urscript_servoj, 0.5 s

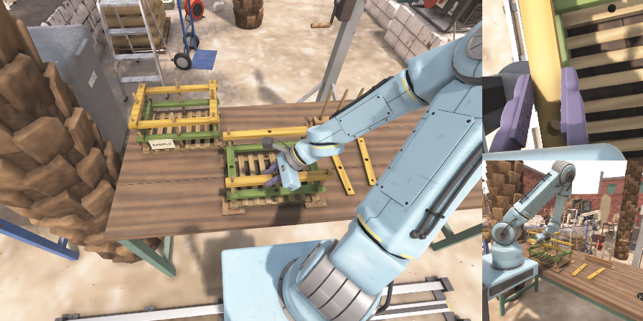R joints 51 37 48 143 -129 -25 -134, 368 62 175, 2 67 -74, 100 -2 1, 25. Torso joints 578. Base. Head -6 54. Camera 12 177 756, 58 -6 -81, -10 -100 0
servoj([0.8910, 0.6500, 0.8358, 2.4969, -2.2569, -0.4319, -2.3460])
rq_move(167)
set_torso([0.578])
set_base([0.000, 0.000, 0.0000])
set_head([-0.0996, 0.9504])

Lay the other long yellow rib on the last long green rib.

servoj([0.8844, 0.6855, 0.8270, 2.4948, -2.2626, -0.4006, -2.3724])
rq_move(99)
